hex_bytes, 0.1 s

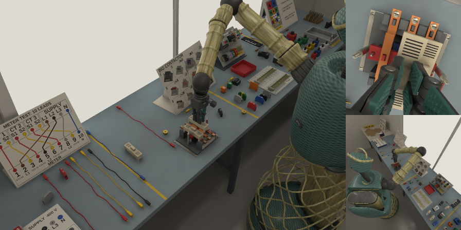R 132 1139 1242, 0 100 0, -69 0 -72, 12. Base. Camera 1298, 0 67 74, 100 0 0

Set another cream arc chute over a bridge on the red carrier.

7FF7FE856800800800ED2800800800
